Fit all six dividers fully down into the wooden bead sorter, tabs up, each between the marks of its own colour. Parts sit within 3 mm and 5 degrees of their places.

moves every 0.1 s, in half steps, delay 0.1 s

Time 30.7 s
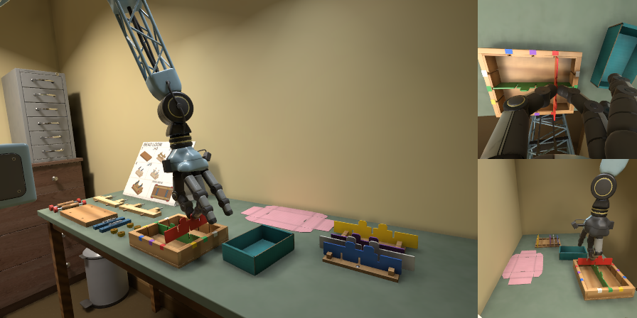C507 R464558416511599496578489438000t500488675i530600674m500508677r470600674e414382402

R498508499495500503500
R499506497492500504500
R498506499494500504500
R500506500
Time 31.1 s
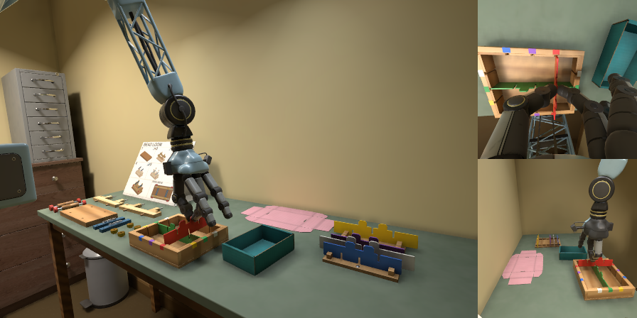C507 R463559416509599492578489438000t500488675i530600674m500508677r470600674e414385404

R502508501
R502508501
R500508500501500498500
R500510500
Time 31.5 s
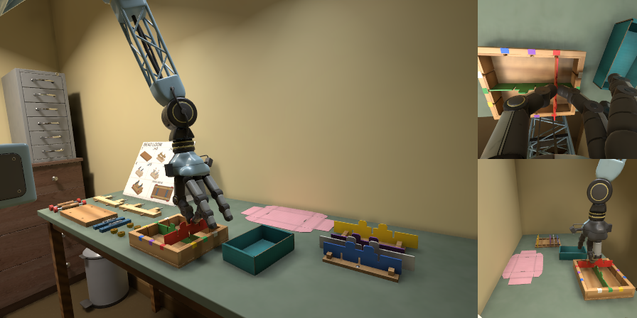C507 R463561416508599492578489438000t500488675i530600674m500508677r470600674e415386406

R500510500
R502512501
R500510500
R500510500
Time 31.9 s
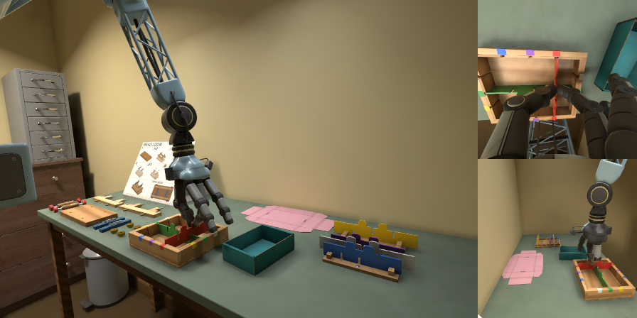C507 R464564416509599492578488438000t500488675i530600674m500508677r470600674e416388407

R500512500499500502500
R502512501
R502510501
R500508500
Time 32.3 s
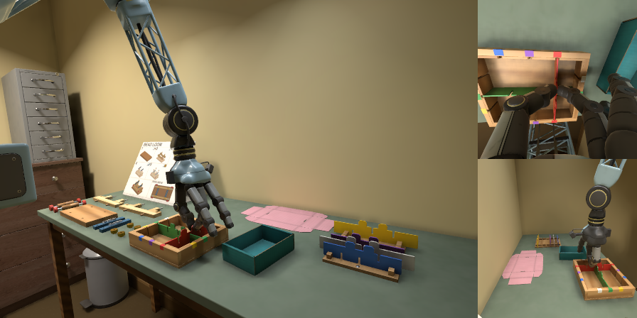C507 R464566416508599492578489438000t500488675i530600674m500508677r470600674e418390409

R500506500
hold
hold
Rt500509496i500499500m500485493
R500498500t500503499i500499500m500496498
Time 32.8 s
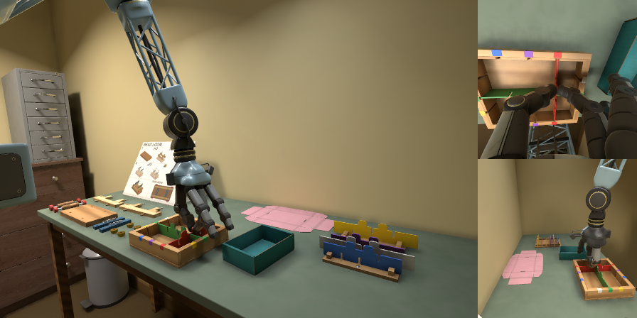C507 R464567416508599492578489438000t500488675i530600674m500508677r470600674e419390409

Rt500499500i500501500m500501500
Ri500501500
R500498500t500499500
R500496500t500499500m500500499
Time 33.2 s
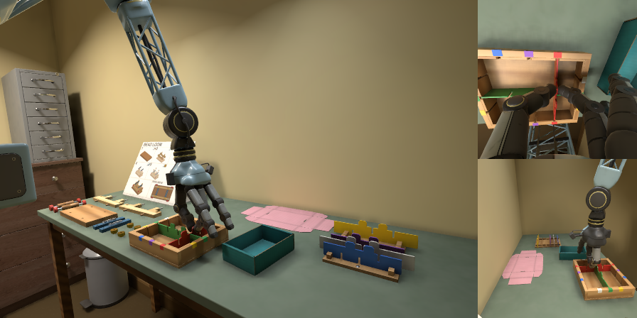C507 R464567416508599492578489438001t500486675i530601674m500510678r470600674e419390409

R500488500t500497499m500503499
R503476499t500492500i500509494m500509500r500509495
R513458498498504499500i500516489r500514491
R531448495498512499500t500496501i500518488r500513491
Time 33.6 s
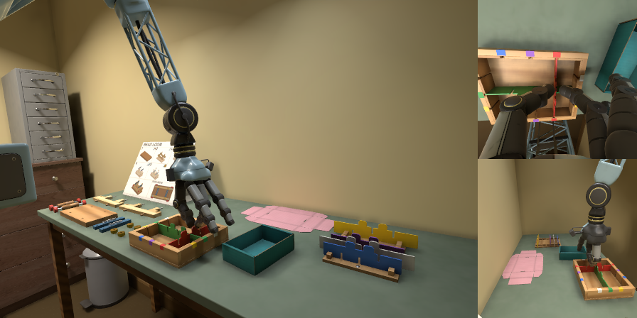C507 R464563416508599492578489438010t500481675i530604672m500515677r470605672e417388407

R563456494500524500500i500515489m500502500r500511492
R596472490500534500500i500509493r500512491
R614486487500540500500i500505496r500509492
R616492488500542500500
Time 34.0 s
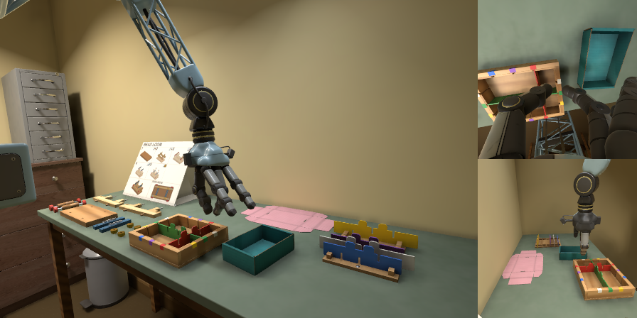C507 R480555415506599490564489424016t500479676i530622660m500519678r470621660e417386405

R616496488500542500500r500504496
R618500488500542500500i500503497r500503497
R618502488501542498500r500503497
R616500488501542498500r500503497
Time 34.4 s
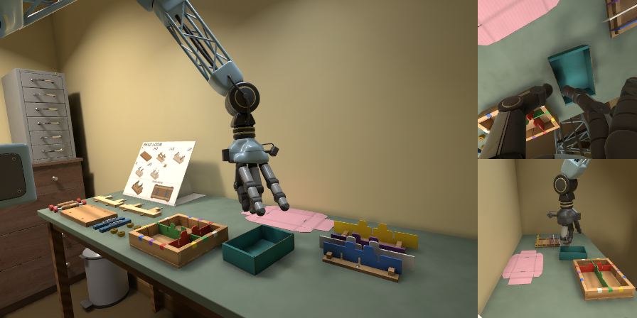C507 R505554412502599489536489407016t500479676i530623659m500519678r470620661e429395409

R614500487501542498500r500503497
R616500488501542498500r500507494
R616500488501542498500r500507494
R616500486501542496500r500507493
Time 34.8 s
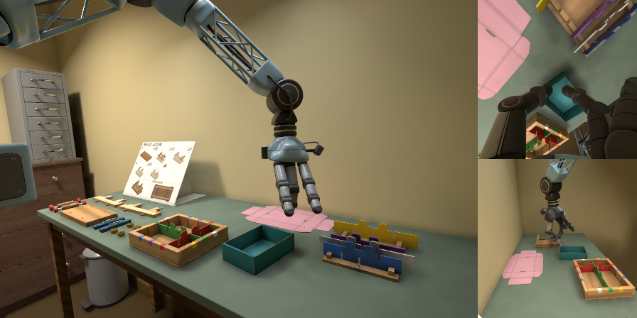C507 R531554410498599489504489401016t500479676i530622659m500519678r470620661e443407412

R616500486501542496500r500503497
R616500488501540498500r500502498
R616502488501540498500r500502498
R616502488501542496500r500504496
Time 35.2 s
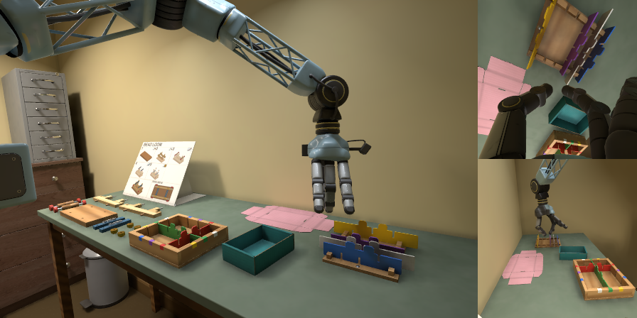C507 R556554407496599490473489404016t500479676i530622659m500519678r470622659e459422411

R609504488501540496500
R601506487501536498500
R585512490501530498500r500503497
R565516494501524498500
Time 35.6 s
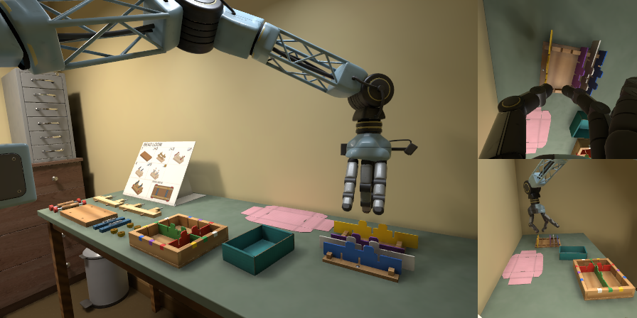C507 R579555404493599490446488417016t500479676i530622659m500519678r470622660e476439404

R537518497501514496500
R515518499
R503510499r500503497
hold
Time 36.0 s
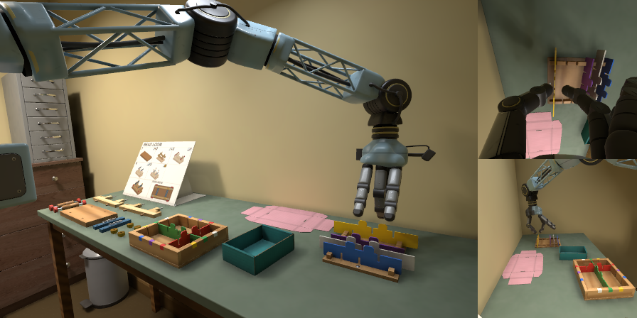C507 R586559404494599491439489422016t500479676i530622659m500519678r470621661e483449400

R500500500500500500500
Rr500503497
R500500500
Rr500503497
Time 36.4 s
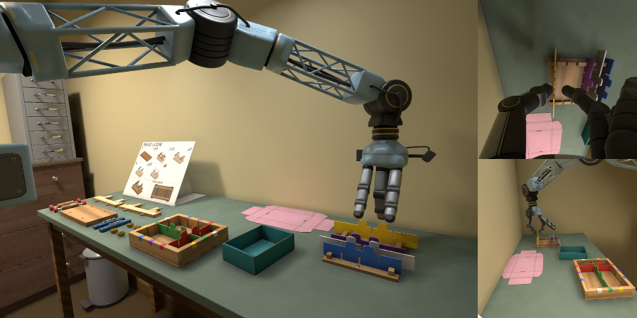C507 R587559404493599491439489422016t500479676i530622659m500519678r470619662e483449400

Rr500503497
Rr500506495
R500502500t500502500i500502498m500499501
R502508501t500504500m500496501
R506516500t500504499m500496499
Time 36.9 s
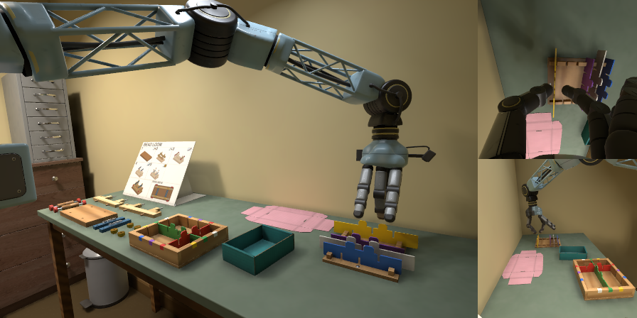C507 R586559404494599491439489422016t500479676i530622659m500519678r470622660e483449400

R506520500t500501500i500503497m500499500
R502520501t500502499m500497499
R496518499t500506498i500501499m500490497r500498502
R497516497t500501500i500504497m500499500r500500499
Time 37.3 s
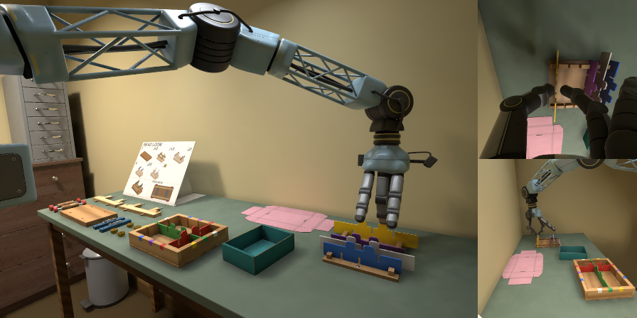C507 R587563404493599491439489422010t500482676i530621660m500515678r470624657e485452399

R497512495t500504499i500502498m500495498r500499501
R497510497t500498501i500504496m500505502r500502498
Rr500504496
Rr500503497
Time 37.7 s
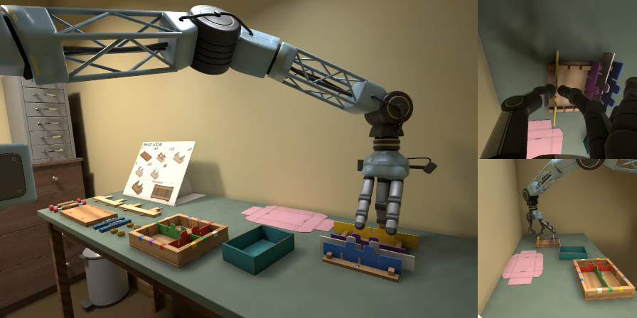C507 R587566403494599491439489422002t500485675i530623659m500511676r470622660e485453399

Rr500504497
hold
Rt500501500m500498500r500502498
R500502500t500504500m500495500
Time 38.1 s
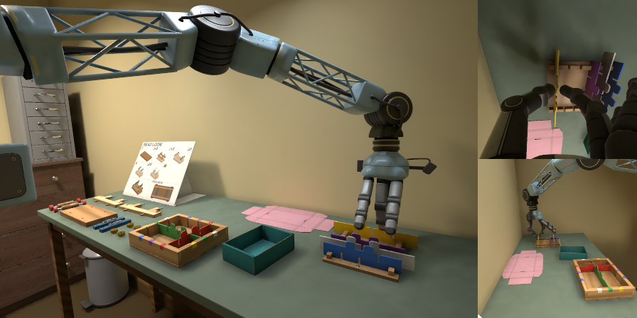C507 R587566403494599491439489422008t500484676i530625657m500515678r470624658e485453399

R500502500502500501500m500495500
R500502500t500504500m500495500
Rt500504500m500495500
Rt500504498i500498502m500492496r500498501
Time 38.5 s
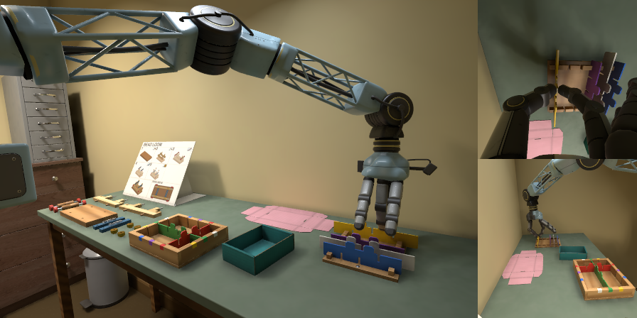C507 R587566403493599492439490422001t500487676i530625657m500511679r470625657e485453399

Rt500509496i500494505m500484492r500493506
Rt500513493i500493506m500478488r500493506
R500498500i500492506m500480489r500492506
R500486500t500513494i500492506m500479489r500492506
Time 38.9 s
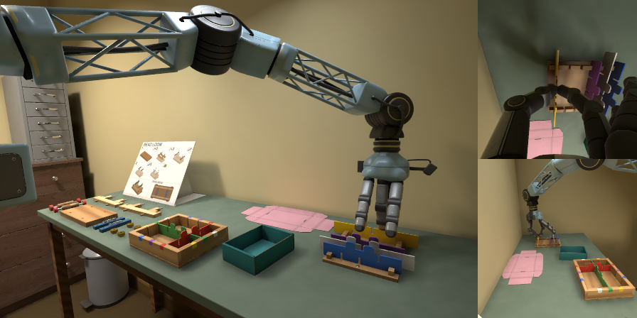C507 R587567403493599492439490422000t500488675i530619662m500509678r470618662e485453399

R500470500i500492506r500492506
R500444500i500492505m500479490r500492505
R493426502500496500500i500492505r500492505
R461428504500474500500i500492505r500492505e454428525
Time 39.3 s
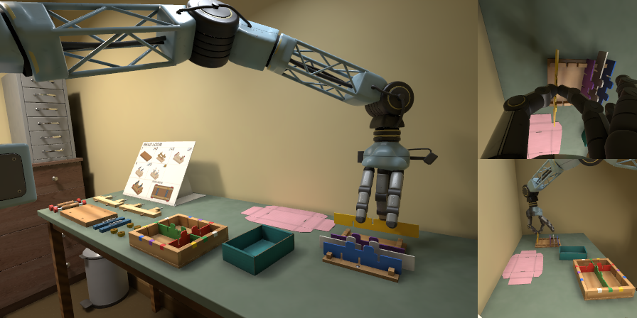C507 R587558403494599492439490421000t500488675i530609669m500508678r470608669e484449399

R420446507498450499500i500492505r500492505
R393466511498436499500i500492504r500492504
R383482510497430501500i500493503r500495502
R381496509499428502500i500495502r500497501
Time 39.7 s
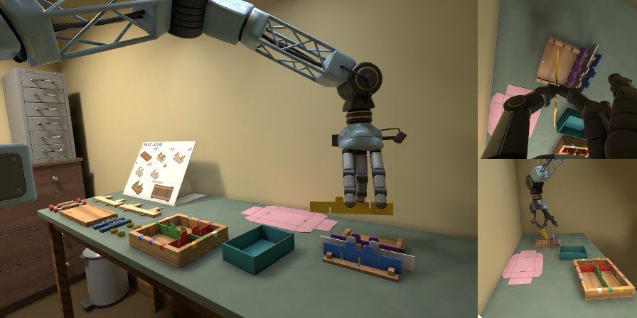C507 R569548405498600491473491404000t500488675i530599674m500509678r470599675e470429406

R380500511499426502500i500496502r500497501
R379498509497426501500
R381498509497428501500
R382500512499428502500
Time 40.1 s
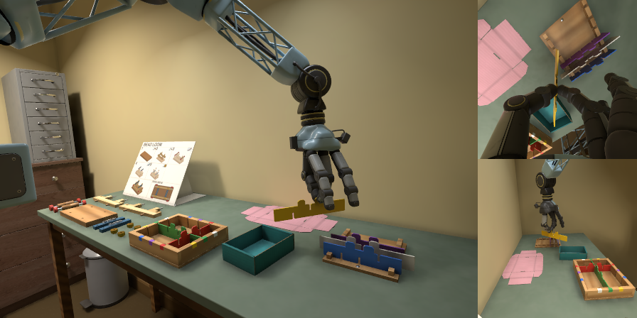C507 R543548407504599491528490404000t500488675i530595676m500509678r470595676e453409406

R383500510499428502500
R384500508499428502500
R383500510499428502500
R383500510499428502500
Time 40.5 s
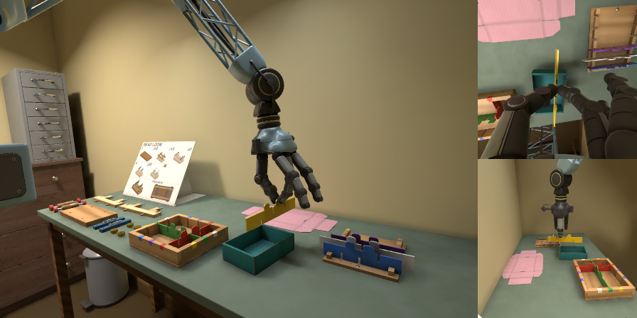C507 R518548409509599494574489433000t500488675i530594676m500509678r470595676e440392399

R383500510501428503500
R383500510501428503500
R384500508501428503500
R384500508501428503500
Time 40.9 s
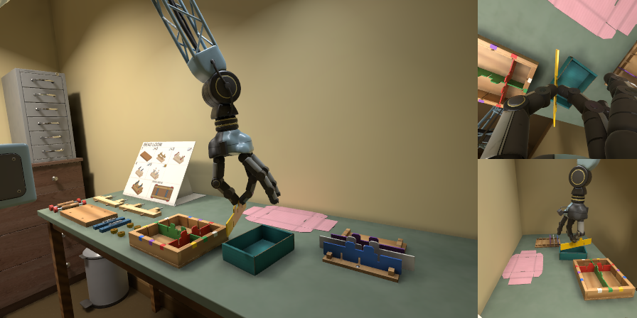C507 R492548411511599500598489483000t500488675i530594676m500509678r470595676e432380389

R386500508501428503500
R386500508499428502500
R385500510499430502500
R389502510501432503500
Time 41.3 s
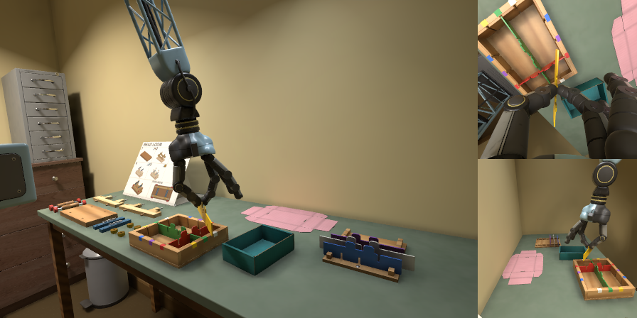C507 R464548413509599506590489543000t500488675i530594676m500509678r470595676e425372380

R398506508501436503500
R416512506501446503500
R435516506501460504500
R463520503499478504500
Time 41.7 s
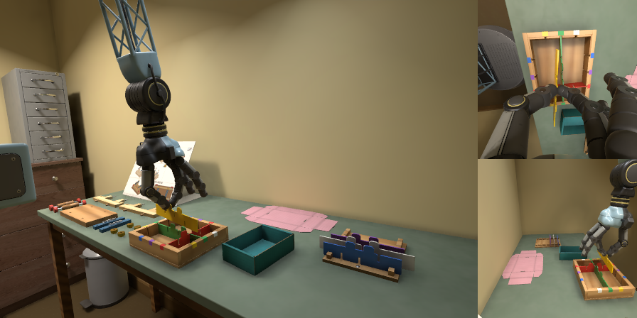C507 R446549415506599510567489574000t500488675i530594676m500509678r470595676e423370379

R489522501
hold
R502504501
R503500499502500501500
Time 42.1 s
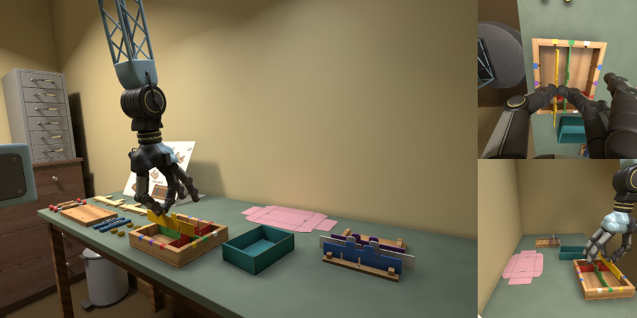C507 R443553415504599510562490578000t500488675i530594676m500509678r470595676e425372382

hold
hold
hold
hold
hold
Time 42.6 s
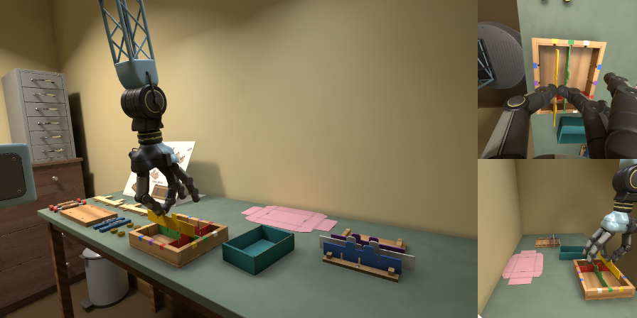C507 R443553415504599510562489578000t500488675i530594676m500509678r470595676e426372381

hold
R497502501
R495504503
R492506504
R492506504502500501500
R492506504
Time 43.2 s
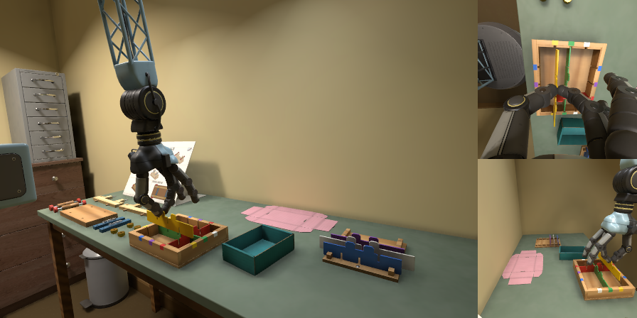C507 R442554415504599510562489578000t500488675i530594676m500509678r470595676e426373382

R493508502502500501500
R495510503502500501500
R498510499
R501512498
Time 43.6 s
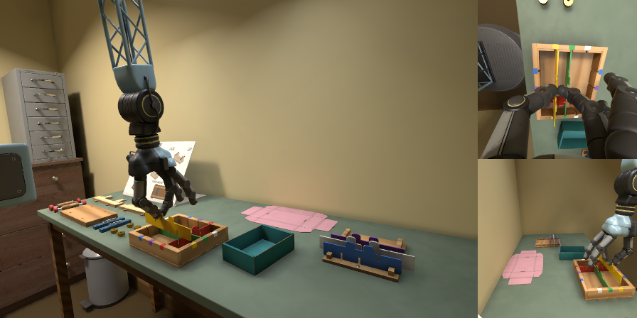C507 R441555416504599512562489577000t500488675i530594676m500509678r470595676e427374383

R500512500
R500510500499500497500
R501506498496500494500
R501504498494500494500
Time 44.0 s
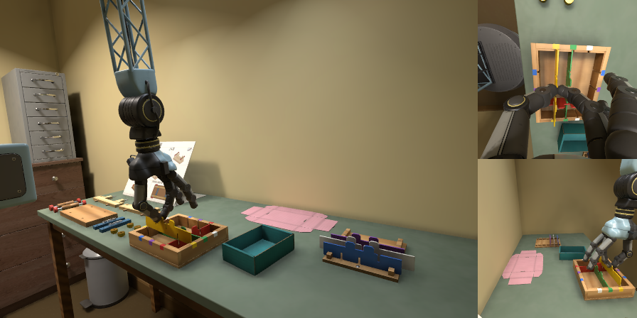C507 R441558416505599511562488577000t500488675i530594676m500509678r470595676e426376388

R500506500
R502508501499500497500
R500508500
R499508502500500500500
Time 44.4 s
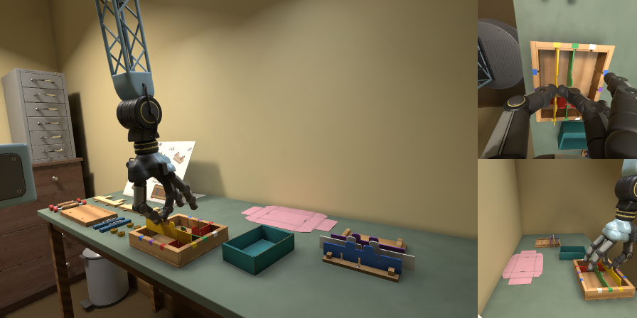C507 R441559416507599509562489578000t500488675i530594676m500509678r470595676e423377391

R499508502
R500510500502500501500
R498510499
R500512500
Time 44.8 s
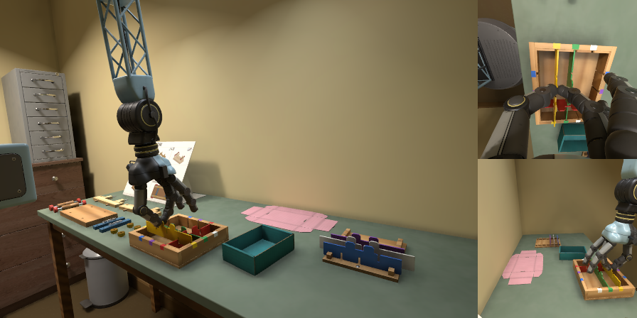C507 R440561416507599509562489578000t500488675i530594676m500509678r470595676e424379392

R499512502
R499510502
R500510500498500499500
R500512500
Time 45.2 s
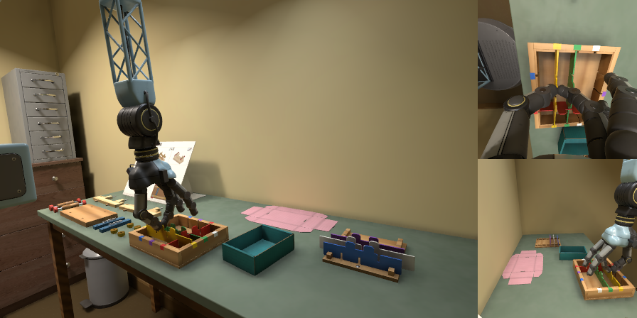C507 R440564416507599509562488578000t500488675i530594676m500509678r470595676e426381394

R499512502499500497500
R500508500
hold
hold
